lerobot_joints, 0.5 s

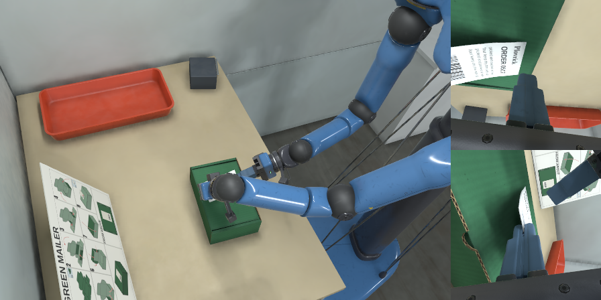R joints -32 -5 103 -34 -36 127, 559 1 899, 91 19 -38, 37 8 93, 0. L joints -6 33 72 29 -90 -67, 662 42 917, 18 -50 -85, 97 23 7, 0. Torso joints 677. Base. Camera 771 683 1996, -14 -58 -80, -99 11 8
{"right_j1.pos": -32.4, "right_j2.pos": -4.6, "right_j3.pos": 102.6, "right_j4.pos": -33.8, "right_j5.pos": -36.3, "right_j6.pos": 126.5, "right_grip.pos": 0, "left_j1.pos": -6.5, "left_j2.pos": 33.1, "left_j3.pos": 72.4, "left_j4.pos": 28.5, "left_j5.pos": -89.8, "left_j6.pos": -67.4, "left_grip.pos": 0, "t1.pos": 676.9, "forward.pos": 0.0, "left.pos": 0.0, "turn_left.pos": 0.0}

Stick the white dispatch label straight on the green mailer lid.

{"right_j1.pos": -32.6, "right_j2.pos": -5.4, "right_j3.pos": 101.0, "right_j4.pos": -35.9, "right_j5.pos": -34.5, "right_j6.pos": 129.1, "right_grip.pos": 16, "left_j1.pos": -9.2, "left_j2.pos": 33.0, "left_j3.pos": 65.5, "left_j4.pos": 27.8, "left_j5.pos": -82.2, "left_j6.pos": -67.8, "left_grip.pos": 0, "t1.pos": 677.0, "forward.pos": 0.1, "left.pos": 0.0, "turn_left.pos": 0.0}
